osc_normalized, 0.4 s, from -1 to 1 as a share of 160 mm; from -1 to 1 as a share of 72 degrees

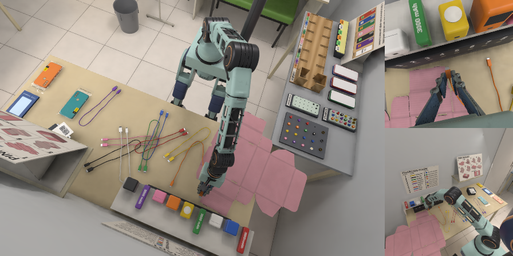R 662 205 73, 34 -2 -94, -2 -100 1, 15. Base. Camera 819 102 1105, -38 -4 -92, -34 93 10

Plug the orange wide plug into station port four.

[0.072, 0.005, -0.008, -0.001, -0.002, 0.005, 1.00, 0.000, 0.000, 0.000]
